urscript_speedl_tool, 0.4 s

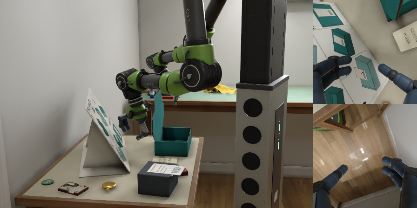R 49 453 1986, 0 100 0, -86 0 51, 74, tips 0 -46 145, 12 45 147, -12 45 147. L -109 459 1450, -23 90 37, 73 41 -54, 50, tips 0 34 131, 12 -33 133, -12 -33 133. Base. Camera 583, -1 23 97, 100 2 0

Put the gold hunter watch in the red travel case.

speedl(in_tool([0.001, 0.000, 0.000, 0.00, 0.00, 0.00]), a=5) # right
rq_move(105) # right
set_thumb([0.000, 0.000, 0.000]) # right
set_index([0.000, 0.000, 0.000]) # right
set_middle([0.000, 0.000, 0.000]) # right
speedl(in_tool([-0.188, 0.134, -0.060, -0.16, -0.62, -0.65]), a=5) # left
rq_move(154) # left
set_thumb([0.000, 0.000, 0.000]) # left
set_index([0.000, 0.000, 0.000]) # left
set_middle([0.000, 0.000, 0.000]) # left
set_base([0.000, 0.000, 0.000])
